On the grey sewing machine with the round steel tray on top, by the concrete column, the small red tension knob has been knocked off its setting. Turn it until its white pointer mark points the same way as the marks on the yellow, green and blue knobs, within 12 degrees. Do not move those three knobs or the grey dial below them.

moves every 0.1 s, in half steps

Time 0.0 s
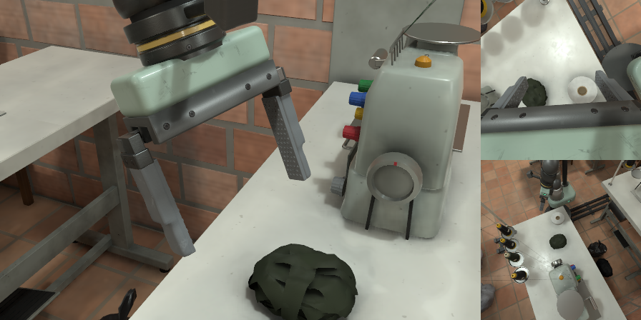C529 R502556332532593481423514437110e417512282

hold
R502500501
R507500507499502497500
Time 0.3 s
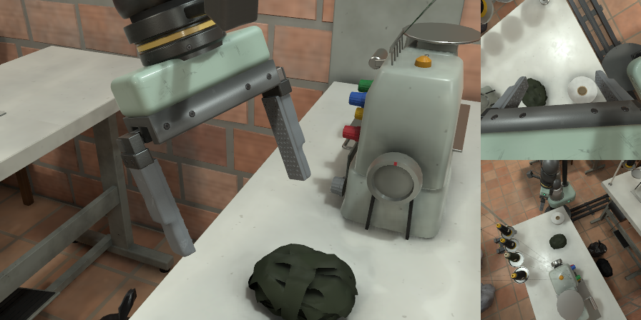C529 R502556332532593481423514437110e417512282

R518502517497502493500
R529504529496504492500
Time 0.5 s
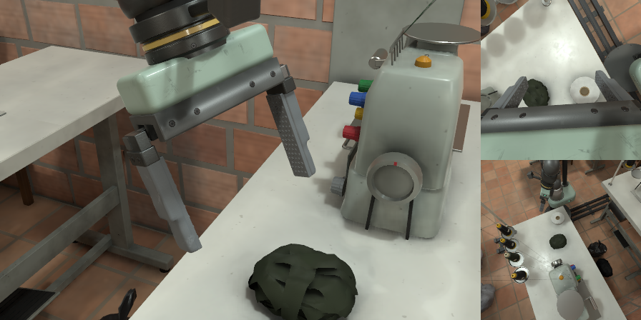C529 R504556334534592480423515438110e418512284

R540506541493504488500
R548508557494506484500
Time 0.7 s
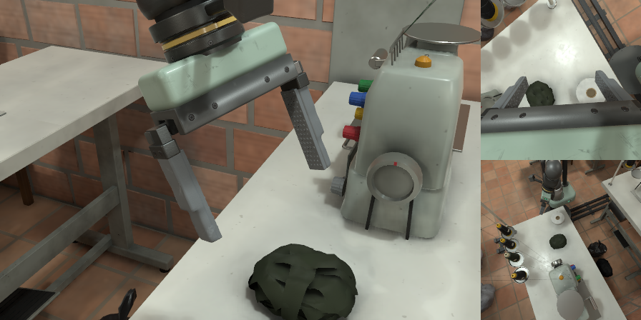C529 R508557338538590477423517439110e422513288

R553510572493506478500
R556514584494506474500e544518571
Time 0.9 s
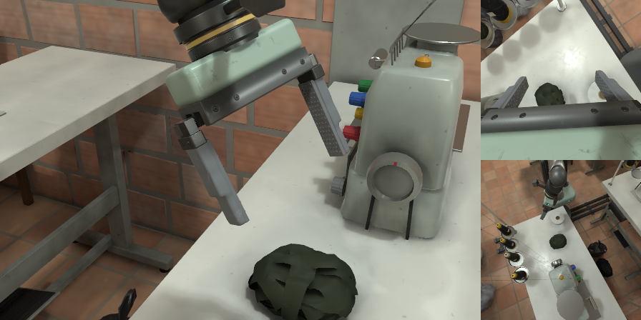C529 R514558346544586474423521440110e428514294

R555516598496504471500
R549518613495502468500
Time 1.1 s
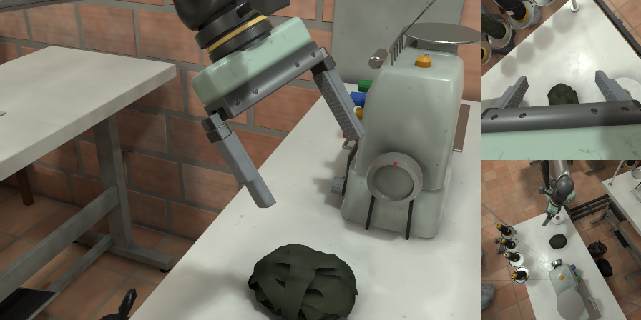C529 R520560356552580471424528441110e433517303

R545522625498500464500
R534526635499498463500
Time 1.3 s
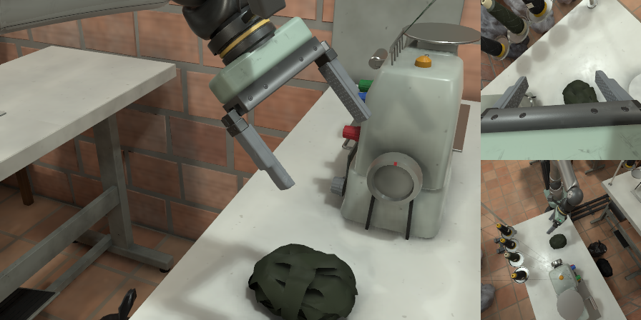C529 R525562370562573470428537441110e437521313

R522528638500496461500
R507530643503492461500
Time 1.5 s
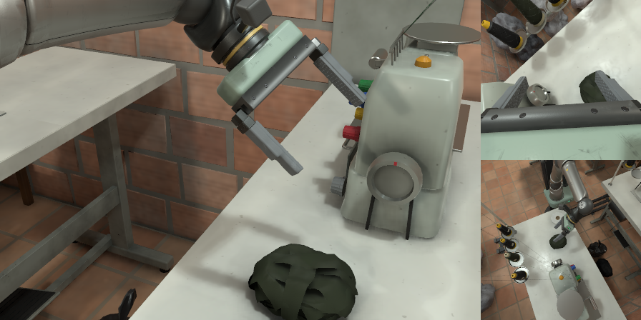C529 R528565385572563470435547440110e439527324

R494530641506490463500
R484530634508488464500
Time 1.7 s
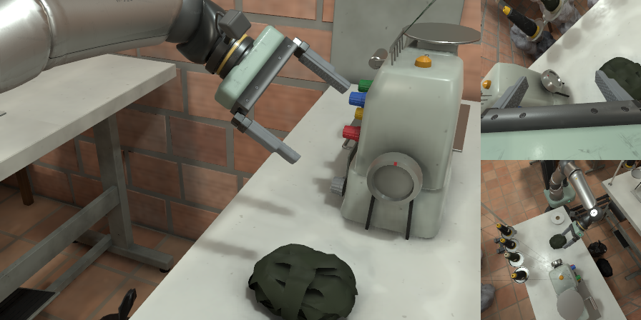C529 R527568400581553474444556439110e439534335

R475530626508486467500
R468528611507486471500
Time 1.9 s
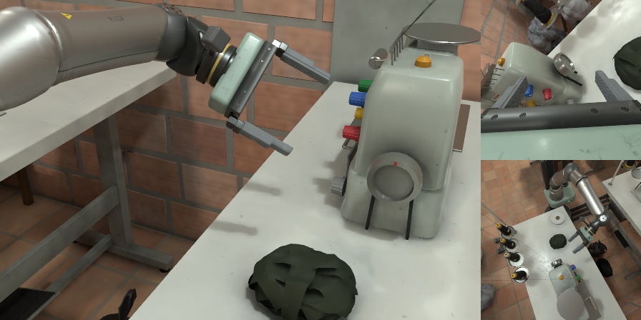C529 R524572414588543480454565439110e437540343

R466526596509486477500
R469520578508488481500
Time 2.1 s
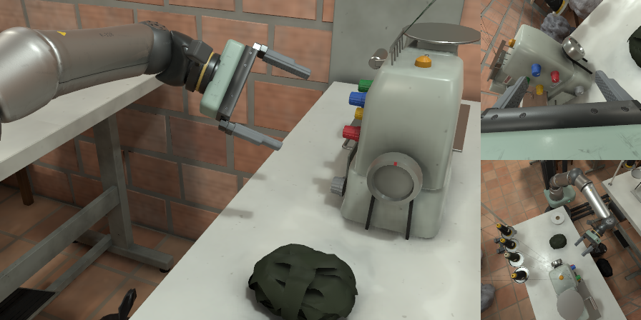C529 R521575425592535485464570439110e435546349

R473514557505490486500
R482510536504494491500
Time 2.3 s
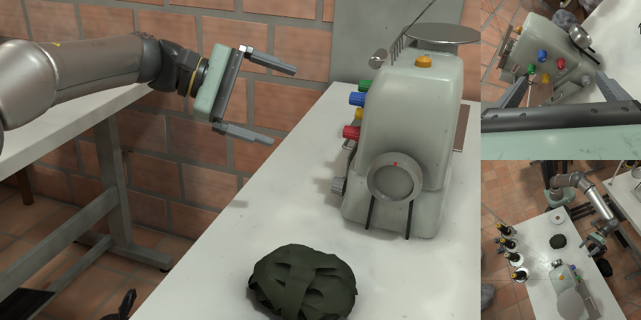C529 R518576432595530489470573439110e433549353

R492504516
hold
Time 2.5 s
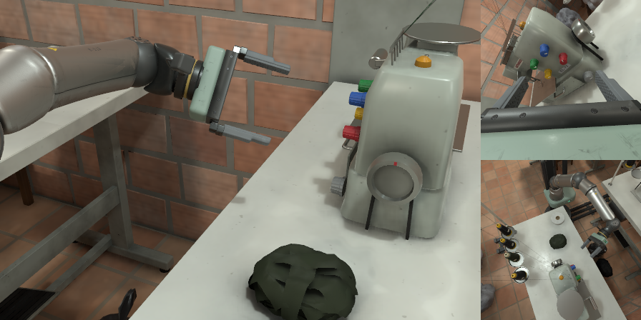C529 R517577434595528490472575440110e432551354

hold
hold
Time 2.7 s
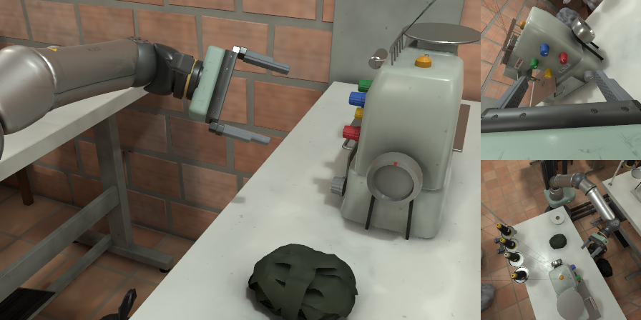C529 R517577434595528490472574440110e432551354

R538518497498500499460
R578534495497502498460
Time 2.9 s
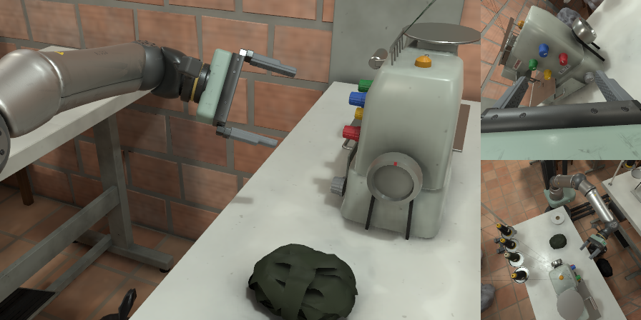C529 R522580434596528490472574439095e434552355

R595540492497504498460
R588534492497504498460
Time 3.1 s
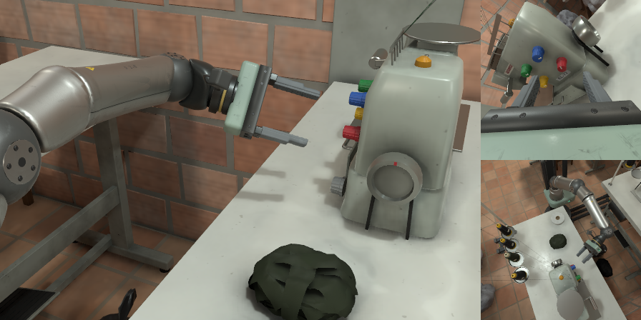C529 R530583433596527488472574439070e439557357

R578530492497504498466
R565524493
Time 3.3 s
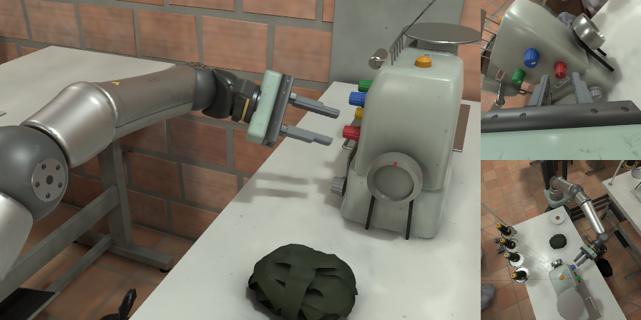C529 R541587432596526486471573438036e444563359

R546514493
R531508497500500500500
